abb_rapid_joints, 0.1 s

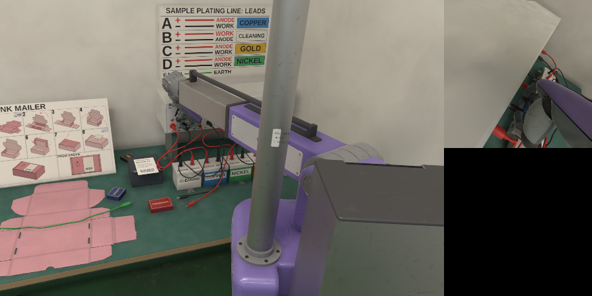R joints -36 88 257 -24 -85 107, 718 395 181, 6 28 -96, 40 -88 -24, 0, tips 16 37 104, 20 57 103, 7 32 70, -8 29 63, -17 31 56. Torso joints 669. Base. Camera -619 266 819, 88 -1 -47, 2 -100 5
MoveAbsJ [-35.6,88.4,256.9,-24.5,-85.4,106.8], vmax, fine, tool0;
g_MoveTo 0.0;
Set_thumb [16.4,37.0,104.0];
Set_index [19.7,56.9,102.7];
Set_middle [6.7,32.2,69.9];
Set_ring [-7.8,28.7,63.2];
Set_little [-17.4,31.2,55.9];
Set_torso [668.8];
Set_base [0.0,0.0,0.0];

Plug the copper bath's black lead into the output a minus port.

MoveAbsJ [-35.7,88.4,254.2,-24.5,-85.4,106.8], vmax, fine, tool0;
Set_thumb [21.4,56.0,89.9];
Set_index [22.1,41.2,92.3];
Set_middle [6.7,32.2,70.1];
Set_ring [-7.9,29.1,62.7];
Set_little [-16.8,31.2,56.9];
Set_base [0.1,0.0,0.0];
